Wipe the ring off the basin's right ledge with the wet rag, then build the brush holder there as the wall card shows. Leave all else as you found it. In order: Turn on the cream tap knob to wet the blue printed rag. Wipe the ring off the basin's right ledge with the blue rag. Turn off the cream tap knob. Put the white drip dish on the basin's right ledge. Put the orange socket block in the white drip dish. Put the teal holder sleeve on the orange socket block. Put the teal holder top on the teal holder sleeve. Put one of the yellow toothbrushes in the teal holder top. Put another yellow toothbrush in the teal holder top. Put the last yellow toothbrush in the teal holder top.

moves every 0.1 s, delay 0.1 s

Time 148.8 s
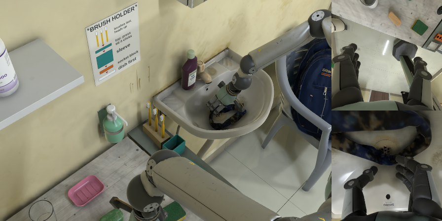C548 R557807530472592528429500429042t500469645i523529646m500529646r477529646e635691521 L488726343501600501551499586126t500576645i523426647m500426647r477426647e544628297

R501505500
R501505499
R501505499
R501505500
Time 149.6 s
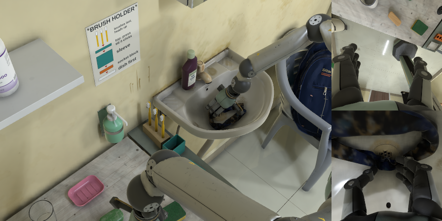C548 R557812530472592528429500429042t500469645i523529646m500529646r477529646e634695520 L488726343501600501551499586126t500576645i523426647m500426647r477426647e544628297

R500504500
R501505500
R501505500
hold
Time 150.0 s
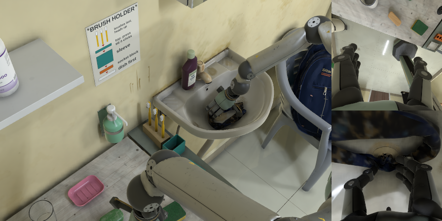C548 R557814530473592528429500430042t500469645i523529646m500529646r477529646e633696520 L488726343501600501551499586126t500576645i523426647m500426647r477426647e544628297

R501499500
hold
Ri500501500
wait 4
Rt500504500i500496500m500496500r500496500
Rm500495500r500495500
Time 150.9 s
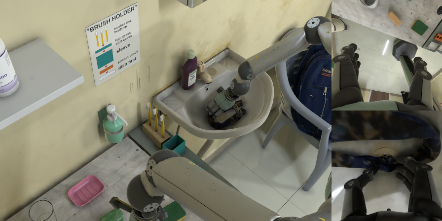C548 R557815530473592528429500430042t500469645i523529646m500529646r477529646e632697520 L488726343501600501551499586126t500576645i523426647m500426647r477426647e544628297

Rt500505500i500496500
Rt500504500i500496500m500495500r500495500
Rt500504500i500496500m500495500r500495500
Rt500504500i500496500m500495500r500495500
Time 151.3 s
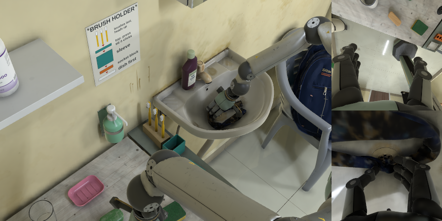C548 R557815530473592528429500430032t500474645i523525646m500523646r477523646e632697520 L488726343501600501551499586126t500576645i523426647m500426647r477426647e544628297

Rt500504500i500496500m500495500r500495500
Rt500504500i500496500m500495500r500495500
Rt500504500i500496500m500495500r500495500
Rt500504500i500496500m500495500r500495500
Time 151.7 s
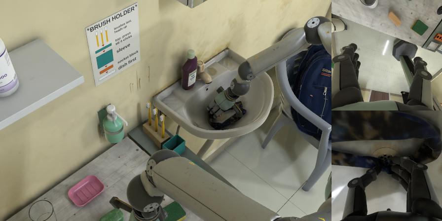C548 R557815530473592528429500430022t500478645i523520646m500518646r477518646e632697520 L488726343501600501551499586126t500576645i523426647m500426647r477426647e544628297

Rt500504500i500496500m500495500r500495500
Rt500504500i500496500m500495500r500495500
Rt500504500i500496500m500495500r500495500
Rt500504500i500496500m500495500r500495500
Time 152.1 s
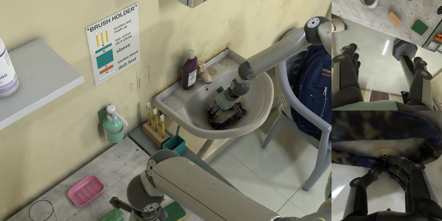C548 R557815530473592528429500430012t500482645i523516646m500512647r477512647e632697520 L488726343501600501551499586126t500576645i523426647m500426647r477426647e544628297

Rt500504500i500496500m500495500r500495500
Rt500504500i500496500m500495500r500495500
Rt500504500i500496500m500495500r500495500
Rt500504500i500496500m500495500r500495500
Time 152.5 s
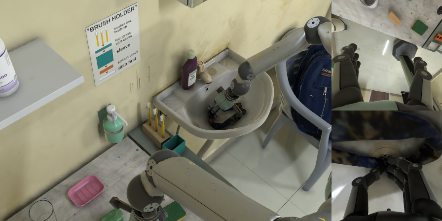C548 R557815530473592528429500430003t500486645i523511646m500507647r477507647e632697520 L488726343501600501551499586126t500576645i523426647m500426647r477426647e544628297

Rt500504500i500496500m500495500r500495500
Rt500505500i500496500m500495500r500495500
Rt500506500i500496500m500495499
Rt500507499i500495500
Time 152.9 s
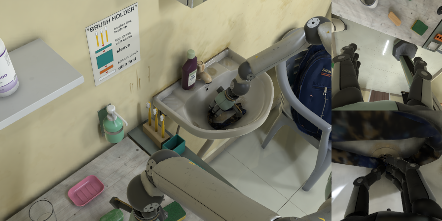C548 R557815530473592528429500430000t500487646i523507646m500505648r477501647e632697520 L488726343501600501551499586126t500576645i523426647m500426647r477426647e544628297

Rt500502499i500495500m500496498
Ri500495500
Rt500506497i500500499m500494497r500499499
Rt500510496i500500499m500492497r500497498
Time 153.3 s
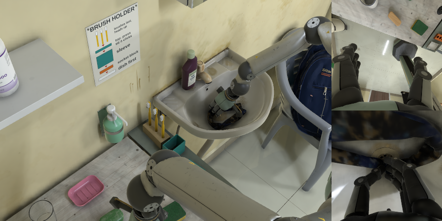C548 R557815530473592528429500430000t500488646i523502647m500505648r477500647e632697520 L488726343501600501551499586126t500576645i523426647m500426647r477426647e544628297

Rt500513495i500499498m500491496r500496498
hold
hold
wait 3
R500497500501500501500
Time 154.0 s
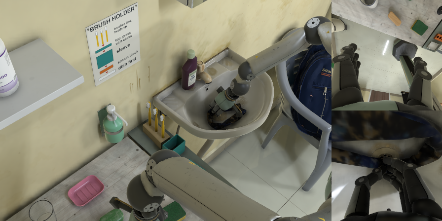C548 R557815530473592528429500430000t500491645i523501645m500508649r477496645e632697520 L488726343501600501551499586126t500576645i523426647m500426647r477426647e544628297

R500495501503500503500
R499492502505500505500
R499491503506500506500
R498490502506499507500
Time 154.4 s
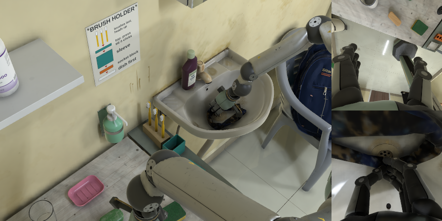C548 R556813531468589532429500430000t500491645i523501645m500508649r477496645e634696520 L488726343501600501551499586126t500576645i523426647m500426647r477426647e544628297

R497490503507499507500
R496491505507500507500
R495493505507500507500
R496495504506500506500e505507500
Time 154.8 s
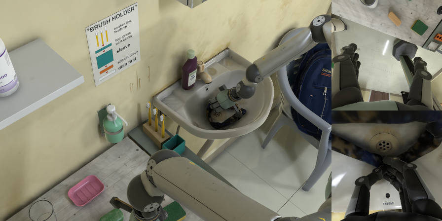C548 R554809533459582541429500429000t500491645i523501645m500508649r477496645e638696521 L488726343501600501551499586126t500576645i523426647m500426647r477426647e544628297

R498496503504500504500e506508500
R500497503503500503500e504506500
hold
R500499500
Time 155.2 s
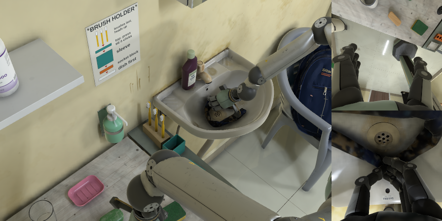C548 R553807534455577546429500429000t500491645i523501645m500508649r477496645e640698522 L488726343501600501551499586126t500576645i523426647m500426647r477426647e544628297

hold
hold
hold
Rt500509496m500489496r500501500
Rt500500498i500509502m500499498r500511502
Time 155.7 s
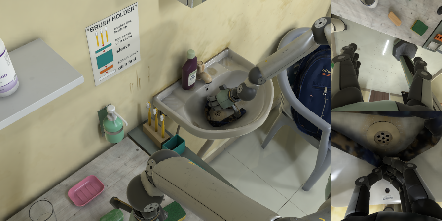C548 R553807534455577546429500429000t500491645i523501645m500508649r477496645e640698522 L488726343501600501551499586126t500576645i523426647m500426647r477426647e544628297

Rt500486499i500517502m500513498r500525502
Rt500479500i500520502m500523499r500529502
Rt500479501i500522501m500521499r500521501
Rt500486500r500515500
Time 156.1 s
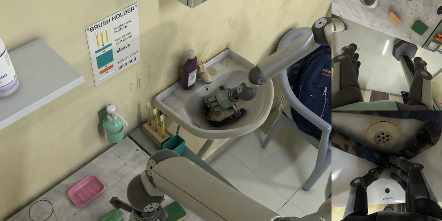C548 R553807534455577546429500429024t500479645i523517647m500521648r477519647e640698522 L488726343501600501551499586126t500576645i523426647m500426647r477426647e544628297

hold
hold
hold
hold
hold
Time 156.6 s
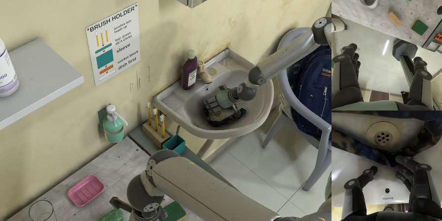C548 R553807534455577546429500429043t500469645i523529647m500530647r477529647e640698522 L488726343501600501551499586126t500576645i523426647m500426647r477426647e544628297

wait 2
R502499499
R502498499
R502497499
R502497499
R503496498
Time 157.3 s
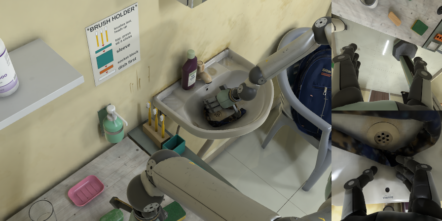C548 R553807534455577546429500429043t500469645i523529647m500530647r477529647e641698522 L488726343501600501551499586126t500576645i523426647m500426647r477426647e544628297

R505493496
R508486493500499500500
R510478493500497501500
R510471500500492501500
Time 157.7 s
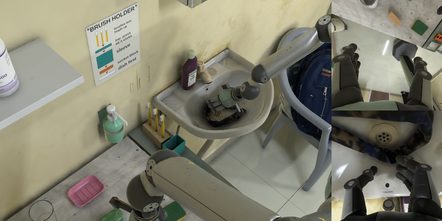C548 R555802532454577545430500429043t500469645i523529647m500530647r477529647e643696523 L488726343501600501551499586126t500576645i523426647m500426647r477426647e544628297

R509465507501486501500
R507463511501483502500e542484505
R506463513501482504500e543490501
R504466515502482506500
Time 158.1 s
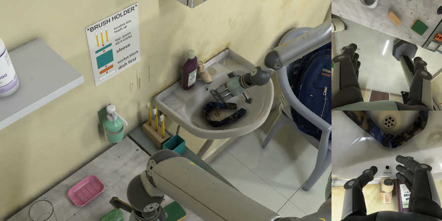C548 R558788535444575535446499416043t500469645i523529647m500530647r477529647e658689525 L488726343501600501551499586126t500576645i523426647m500426647r477426647e544628297

R501470515502483508500
R499475514502484510500
R497479515503486511500
R496483515503487512500
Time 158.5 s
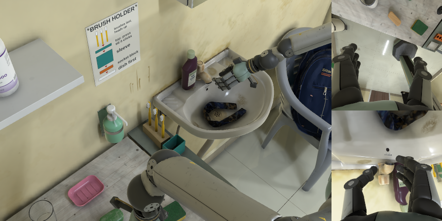C548 R558775541428566521469497405043t500469645i523529647m500530647r477529647e674687524 L488726343501600501551499586126t500576645i523426647m500426647r477426647e544628298

R496485515503487514500
R495488514503488515500
R494490514503489515500
R493491514503490515500
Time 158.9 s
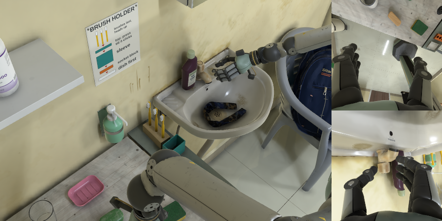C548 R555769547413549509488497401043t500469645i523529647m500530647r477529647e678689523 L488726343501600501551499586126t500576645i523426647m500426647r477426647e544628298

R494492512503492514500
R496494507503495511500
R498496504502497507500
hold
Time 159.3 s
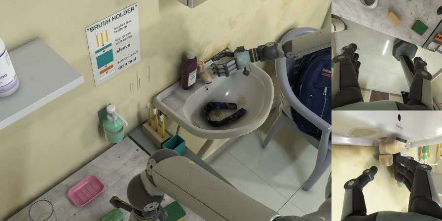C548 R552767552405533501499500400043t500469645i523529647m500530647r477529647e674693524 L488726343501600501551499586126t500576645i523426647m500426647r477426647e544628298

R500498500500499501500
hold
hold
R494500499500501500500
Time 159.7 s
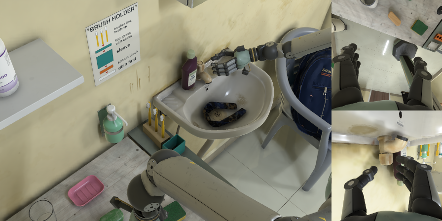C548 R552766552405531500500500400043t500469645i523529647m500530647r477529647e673694524 L488726343501600501551499586126t500576645i523426647m500426647r477426647e544628297

R487501499
R479502499500501500500e476504502
R476503500500502500500
R479502499
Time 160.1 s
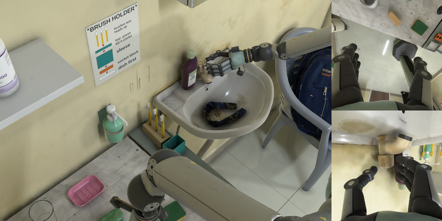C548 R545767553405531501499500400043t500469645i523529647m500530647r477529647e668695524 L488726343501600501551499586126t500576645i523426647m500426647r477426647e544628298

R487502499
R493500499
hold
R500499499
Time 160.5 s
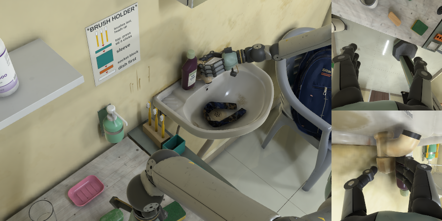C548 R539768553405531502498500400043t500469645i523529647m500530647r477529647e662697524 L488726343501600501551499586126t500576645i523426647m500426647r477426647e544628297

hold
hold
hold
Rt500503500i500496500m500496500r500496500
R501498499t500505500i500494500m500495500r500495500
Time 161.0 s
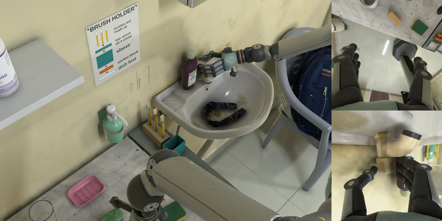C548 R539768553405531502498500400043t500469645i523529647m500530647r477529647e661697524 L488726343501600501551499586126t500576645i523426647m500426647r477426647e544628297

Rm500495500r500495500
Rt500505500i500494500m500495500r500495500
Rt500499500i500494500m500500499r500495500
Rt500499500i500494500r500495500
